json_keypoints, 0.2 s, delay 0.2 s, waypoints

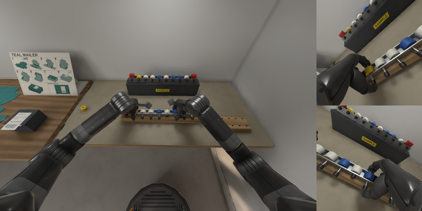R 504 -103 68, 0 21 -98, 100 -1 0, 55, tips 15 10 124, 23 80 125, 6 80 125, -9 40 65, -21 39 59. L 508 138 69, 0 7 -100, -100 1 0, 55, tips 15 -10 124, 23 -80 125, 6 -80 125, -9 -40 65, -21 -39 59. Base. Head 0 45. Camera 91 0 585, 68 0 -73, 0 -100 0
{"right": {"points": [504.7, -128.3, 185.8, 467.1, -102.5, 68.6, 541.8, -103.1, 68.4], "thumb": [15.2, 10.0, 124.3], "index": [23.3, 79.6, 125.2], "middle": [6.3, 79.8, 124.8], "ring": [-9.5, 40.0, 64.8], "little": [-21.4, 39.1, 58.7]}, "left": {"points": [508.0, 129.9, 188.3, 470.6, 138.9, 68.7, 545.3, 137.9, 68.6], "thumb": [14.7, -10.0, 124.3], "index": [23.4, -79.7, 125.2], "middle": [6.2, -79.8, 125.0], "ring": [-9.5, -40.4, 64.9], "little": [-21.4, -39.1, 58.7]}, "base": [0.0, 0.0, 0.000], "head": [-0.001, 0.783]}

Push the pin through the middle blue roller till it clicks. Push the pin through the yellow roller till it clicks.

{"right": {"points": [510.6, -127.5, 186.6, 489.6, -102.7, 69.1, 532.2, -102.9, 69.2], "thumb": [20.8, 67.6, 102.3], "index": [20.5, 44.6, 115.7], "middle": [5.2, 47.8, 114.0], "ring": [-9.4, 40.0, 60.5], "little": [-20.5, 39.6, 54.9]}, "left": {"points": [515.4, 129.8, 188.7, 494.2, 138.6, 69.0, 537.2, 138.0, 69.1], "thumb": [20.8, -68.9, 102.0], "index": [21.0, -46.9, 116.9], "middle": [5.0, -48.0, 114.3], "ring": [-9.9, -40.4, 60.8], "little": [-20.2, -40.1, 54.6]}, "base": [-0.3, 0.5, 0.000], "head": [-0.004, 0.778]}
